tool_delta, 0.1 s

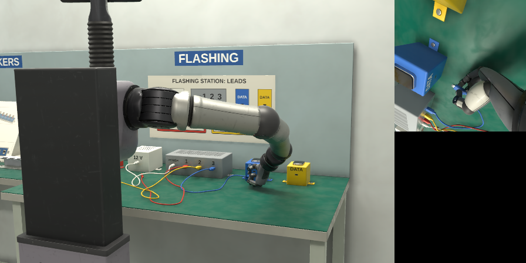R 174 415 1651, -64 12 75, 8 99 -10, 0, tips 12 31 89, 16 45 92, 5 36 58, -8 32 49. Base. Camera 452, 0 15 99, 100 2 0

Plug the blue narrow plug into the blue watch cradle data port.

R501500500499495502500t506521485i506478480m500500500r500500500 B500500500
